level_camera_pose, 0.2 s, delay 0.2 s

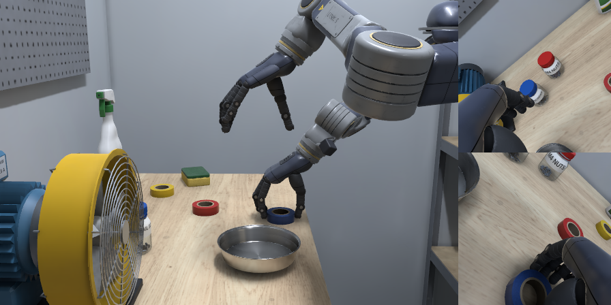R 111 376 1009, 0 100 1, -100 0 6, 58, tips 15 10 125, 21 84 126, 4 82 125, -12 82 122, -28 90 109. L 53 158 895, 0 100 0, 100 0 -6, 96, tips 15 12 123, 21 -106 124, 4 -106 125, -13 -107 122, -28 -104 102. Camera 396, 0 23 97, 100 1 0
R528594502500600501400500506058t500500500i500500500m500500500r500500500l500500500 L513539474500600500600500494096t500500500i500500500m500500500r500500500l500500500

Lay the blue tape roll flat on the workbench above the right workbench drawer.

R528594502500600500400500506041t500512499i500495499m500496499r500496500l500491500
